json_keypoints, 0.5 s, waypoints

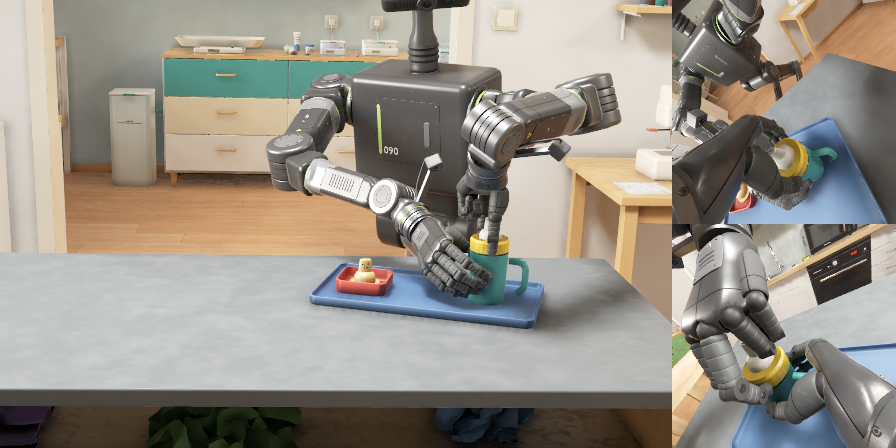R 492 377 55, -27 84 -47, 95 30 0, 53, tips 15 11 125, 21 78 125, 5 78 125, -12 76 121, -28 74 109. L 489 378 106, 0 -1 -100, 87 49 0, 56, tips 17 -12 125, 23 -83 125, 5 -82 125, -10 -43 56, -22 -42 51. Base. Camera 1924 1037 530, -81 -54 -25, -56 83 2
{"right": {"points": [524.0, 276.0, 111.3, 456.9, 365.6, 54.8, 526.2, 387.8, 54.6], "thumb": [15.4, 10.6, 124.6], "index": [20.9, 78.1, 125.3], "middle": [4.8, 78.5, 124.8], "ring": [-11.9, 76.3, 121.2], "little": [-27.9, 74.0, 109.1]}, "left": {"points": [488.5, 379.1, 226.0, 521.9, 396.6, 106.0, 456.0, 359.4, 106.0], "thumb": [17.5, -11.6, 124.7], "index": [22.8, -82.9, 125.5], "middle": [5.3, -81.5, 125.3], "ring": [-10.1, -42.7, 55.9], "little": [-22.1, -41.7, 50.6]}, "base": [0.0, 0.0, 0.000]}

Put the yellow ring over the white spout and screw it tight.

{"right": {"points": [524.2, 276.0, 110.2, 464.0, 367.7, 53.7, 518.9, 385.4, 53.4], "thumb": [13.9, 27.6, 122.6], "index": [20.3, 69.3, 123.7], "middle": [4.7, 73.0, 123.5], "ring": [-11.8, 74.6, 121.1], "little": [-27.8, 73.9, 109.1]}, "left": {"points": [488.7, 379.4, 226.1, 516.6, 391.7, 106.2, 460.9, 367.8, 106.1], "thumb": [15.0, -27.6, 122.2], "index": [23.1, -75.2, 125.0], "middle": [6.3, -73.6, 123.8], "ring": [-10.2, -42.8, 55.7], "little": [-21.8, -41.7, 50.5]}, "base": [-0.1, 0.1, 0.000]}
